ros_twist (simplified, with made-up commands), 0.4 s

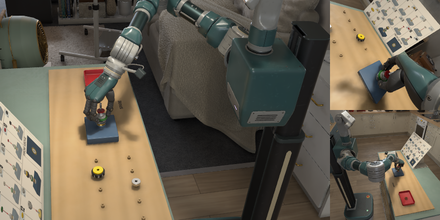R 511 -51 79, -1 0 -100, 82 58 -1, 32, tips 16 22 125, 24 68 125, 7 70 126, -10 42 58, -22 41 52. Base. Camera 504 1054 894, -14 -80 -58, -99 13 7

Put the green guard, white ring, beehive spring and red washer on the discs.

twist: {linear: {x: 0.000, y: 0.001, z: -0.011}, angular: {x: 0.00, y: 0.00, z: 0.00}}
gripper: {position: 0.038}
thumb: {thumb_x: 0.000, thumb_y: -0.013, thumb_z: 0.001}
index: {index_x: 0.000, index_y: 0.013, index_z: 0.000}
middle: {middle_x: 0.000, middle_y: 0.013, middle_z: 0.000}
ring: {ring_x: 0.000, ring_y: 0.000, ring_z: 0.000}
little: {little_x: 0.000, little_y: 0.000, little_z: 0.000}
cmd_vel: {linear: {x: 0.000, y: 0.000}, angular: {z: 0.000}}
